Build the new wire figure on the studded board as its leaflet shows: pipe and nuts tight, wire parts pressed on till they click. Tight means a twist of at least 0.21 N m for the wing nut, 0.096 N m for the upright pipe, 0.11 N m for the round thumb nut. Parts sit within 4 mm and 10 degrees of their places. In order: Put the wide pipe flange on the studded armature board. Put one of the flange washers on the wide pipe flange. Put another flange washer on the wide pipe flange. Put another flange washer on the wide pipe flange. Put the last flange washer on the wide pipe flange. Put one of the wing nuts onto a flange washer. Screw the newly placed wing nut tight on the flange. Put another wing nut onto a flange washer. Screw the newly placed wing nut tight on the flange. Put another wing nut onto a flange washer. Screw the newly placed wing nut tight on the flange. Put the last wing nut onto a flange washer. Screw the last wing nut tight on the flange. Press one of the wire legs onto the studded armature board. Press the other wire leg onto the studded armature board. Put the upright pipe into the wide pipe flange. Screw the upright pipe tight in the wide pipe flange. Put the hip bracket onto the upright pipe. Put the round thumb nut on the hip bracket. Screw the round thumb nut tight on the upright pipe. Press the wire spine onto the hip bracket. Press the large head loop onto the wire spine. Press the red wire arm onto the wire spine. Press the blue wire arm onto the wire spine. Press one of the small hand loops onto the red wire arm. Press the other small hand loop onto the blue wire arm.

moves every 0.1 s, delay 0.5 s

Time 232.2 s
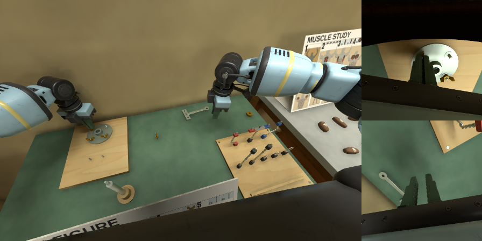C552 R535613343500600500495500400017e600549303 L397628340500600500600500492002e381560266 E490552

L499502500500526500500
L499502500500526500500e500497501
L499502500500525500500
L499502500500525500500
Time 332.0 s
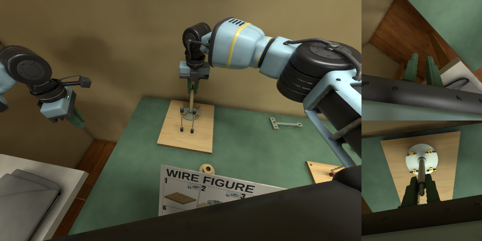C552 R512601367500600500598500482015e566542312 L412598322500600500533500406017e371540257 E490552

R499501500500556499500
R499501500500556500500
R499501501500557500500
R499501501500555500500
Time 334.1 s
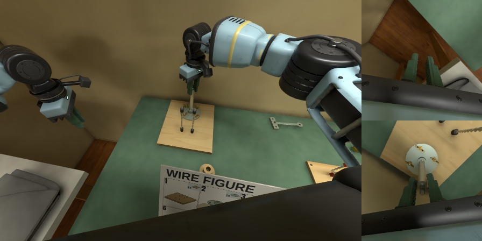C552 R513601367500600500422500438022e566540312 L412598322500600500533500406017e371540257 E490552

R500500500500444500500
R500500500499444500500
R500499500499444500500
R500499500500444501500
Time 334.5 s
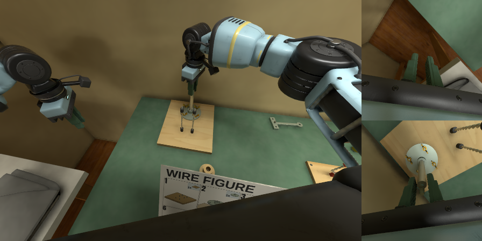C552 R512601367500600500456500410022e566541312 L412598322500600500533500406017e371540257 E490552

R500500500500444501500
R500500500500444500500
R500500500500443500500
R500500500500444501500
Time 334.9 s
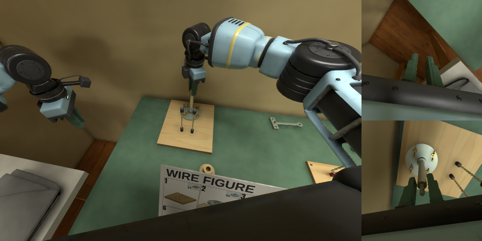C552 R512601367501600499539499408022e565542312 L412598322500600500533500406017e371540257 E490552

R500500500500445501500
R500500500500446500478e499497500
R500500500500465500500
R500499500500488500500
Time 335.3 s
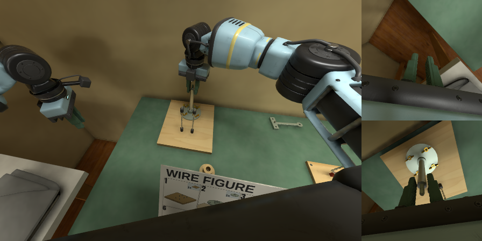C552 R512601367501600499595499470022e565543312 L412598322500600500533500406017e371540257 E490552

R500499500500498500500
R500500500500503500500
R500500500500522500500
R500500500500543500500
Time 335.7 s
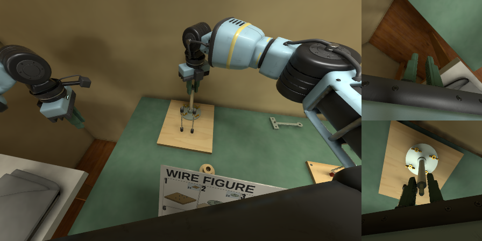C552 R512601367500600499588500547017e566542312 L412597322500600500533500406017e371540257 E490552

R500500500500553500500
R500500500500556499500
R500500500500556499500
R500500500500556500500
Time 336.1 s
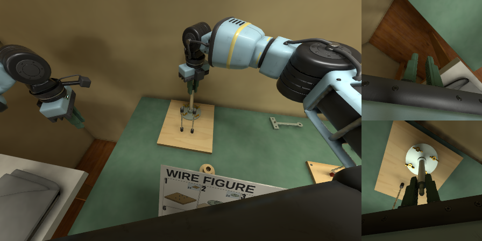C552 R512601367500600499589500546016e566542312 L412597322500600500533500406017e371540257 E490552

R500500500500556500500
R500500500500556499500
R500500500500556499500
R500500500500556499500e498496500
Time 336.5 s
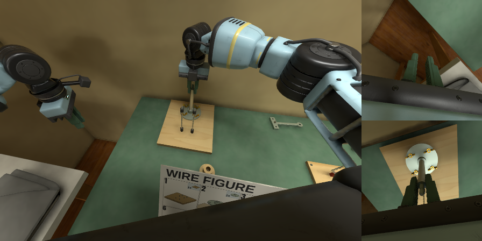C552 R512601367500600499594500467016e566542312 L412597322500600500533500406017e371540257 E490552

R500500500500556499500
R500500501499557499500
R500500501499556499500
R500500501500554499500
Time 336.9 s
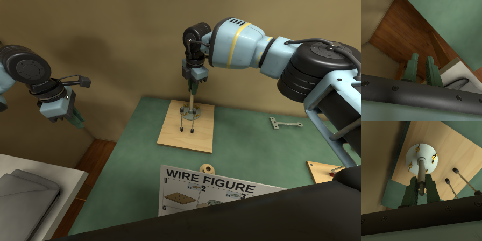C552 R512601367500600500537500407016e566542312 L412597322500600500533500406017e371540257 E490552

R500500501500535500500
R500500501500513500500
hold
hold
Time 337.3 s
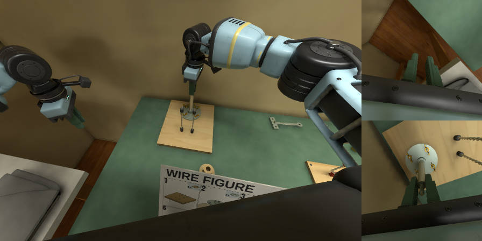C552 R512601367500600500454500411016e566542312 L412598322500600500533500406017e371540257 E490552

R500500501500499500510
R500500501500499500506
R500501500500497500500
R500500499500478500500
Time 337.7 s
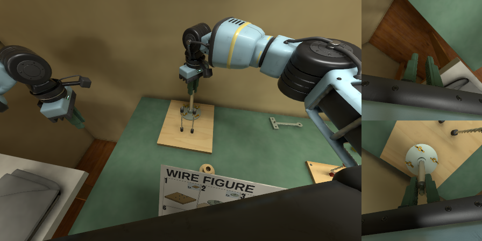C552 R512601367500600500422500438016e566541312 L412598322500600500533500406017e371540257 E490552

R500500499500456500500
R500500500500446500500
R500500500500444500500
R500500500500444500500
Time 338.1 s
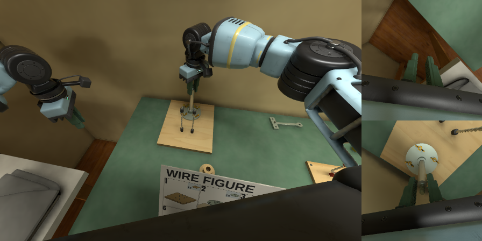C552 R512601367500600500422500437022e566541312 L412598322500600500533500406017e371540257 E490552

R500500500500444500500
R500500500500444500500e500498500
R500500500499444500500
R500499500499444500500
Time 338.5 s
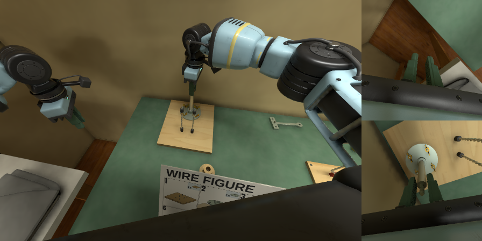C552 R512601367500600500476500403022e566542312 L412598322500600500533500406017e371540257 E490552

R500499500500444501500
R500500500500444501500
R500500500500444500500
R500500500500444500500
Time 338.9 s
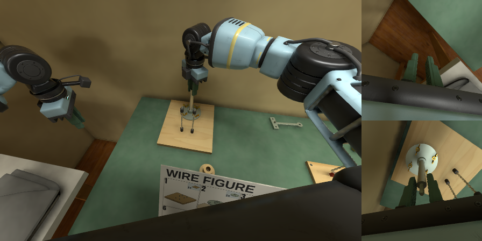C552 R512601367501600500558500418022e566542312 L412598322500600500533500406017e371540257 E490552

R500500500500446500478
R500500500500465500500
hold
R500500500500498500500
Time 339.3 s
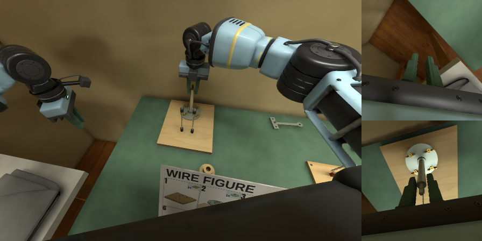C552 R512601367500600499600500490022e566542312 L412597322500600500533500406017e371540257 E490552

R500500500500503500500
R500500500500522500500
R500501500500543500500
R500501500500554500500e500496500
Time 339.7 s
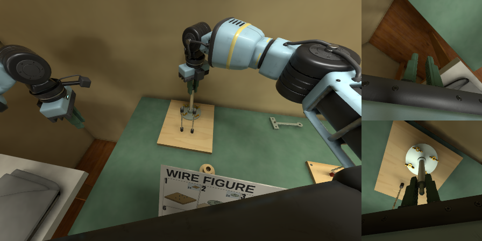C552 R512601367500600500586500551016e566543312 L412597322500600500533500406017e371540257 E490552

R500501500500556500500
R500501500500556500500
R500501500500556500500
R500501500500555499500
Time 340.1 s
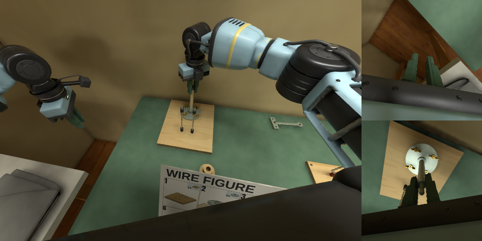C552 R512601367500600500595500530015e566543312 L412597322500600500533500406017e371540257 E490552

R500501500500556499500
R500501500500556500500
R500501500500556500500
R500501500499556499500
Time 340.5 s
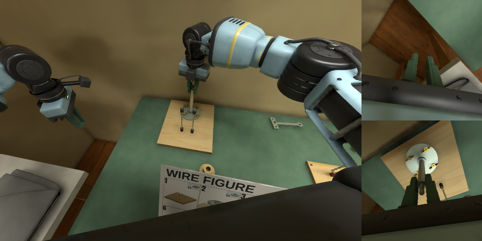C552 R512601367500600500585500448015e566542312 L412598322500600500533500406017e371540257 E490552

R500501500499556499500
R500501500500556499500
R500501500500554500500e499497501
R500501500500535500500
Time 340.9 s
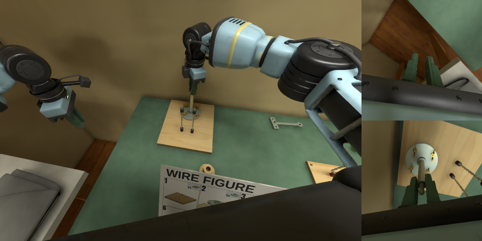C552 R512601367500600500517500401015e566542312 L412597322500600500533500406017e371540257 E490552

R500501500500513500500
hold
hold
R500501500499500500510
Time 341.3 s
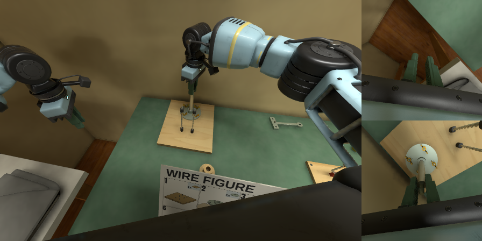C552 R512601367500600500437500422015e566542312 L412597322500600500533500406017e371540257 E490552

R500501500499500500507
hold
hold
R500500500501489500500
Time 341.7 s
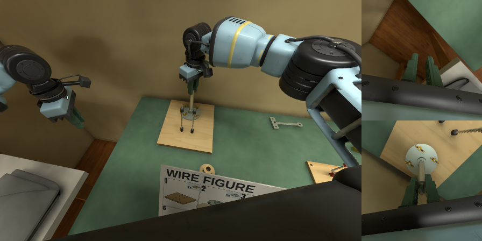C552 R512601367500600500422500438015e566541312 L412598322500600500533500406017e371540257 E490552

R500500499501466500500
R501500499500449500500
R501500500500444500500
R500499500500443500500
